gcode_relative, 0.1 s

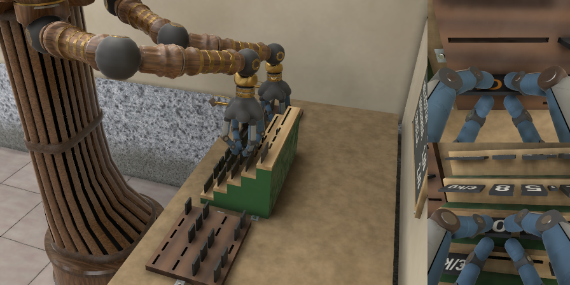R 716 -210 158, 1 -15 -99, 78 62 -9, 30, tips 0 -24 178, 23 0 178, 0 26 178, -23 0 178. L 756 208 60, 7 0 -100, -64 77 -5, 27, tips 0 24 178, 23 0 179, 0 -23 179, -24 0 178. Base. Camera 972 -1360 880, -25 82 -51, 96 29 -1

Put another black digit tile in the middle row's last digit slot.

T1 G91 G1 X-3.0 Y-4.6 Z10.6 A0.0 B0.0 C0.0 S30.0
T1 M100 (middle) -0.2 -2.9 -0.6
T2 G91 G1 X0.0 Y0.0 Z0.0 A0.0 B0.0 C0.0 S28.0
